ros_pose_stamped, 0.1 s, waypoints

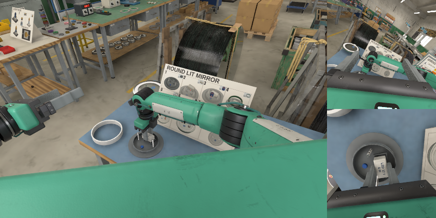R 691 -25 39, 0 1 -100, 77 -64 0, 27. L 497 162 422, 75 -65 -7, -59 -72 35, 110. Base. Camera 83 -36 686, 77 -8 -63, -12 -99 -2
right_pose: {position: {x: 0.6905, y: -0.0253, z: 0.0393}, orientation: {x: -0.907, y: -0.422, z: -0.003, w: 0.003}}
right_gripper: {position: 0.0267}
left_pose: {position: {x: 0.4968, y: 0.1620, z: 0.4222}, orientation: {x: 0.720, y: -0.129, z: 0.586, w: 0.348}}
left_gripper: {position: 0.1100}
base: {forward: 0.0000, left: 0.0000, turn_left: 0.000}

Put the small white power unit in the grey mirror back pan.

right_pose: {position: {x: 0.6906, y: -0.0254, z: 0.0392}, orientation: {x: -0.909, y: -0.418, z: -0.004, w: 0.003}}
right_gripper: {position: 0.0004}
left_pose: {position: {x: 0.4968, y: 0.1622, z: 0.4222}, orientation: {x: 0.720, y: -0.129, z: 0.586, w: 0.348}}
base: {forward: -0.0005, left: 0.0000, turn_left: 0.000}
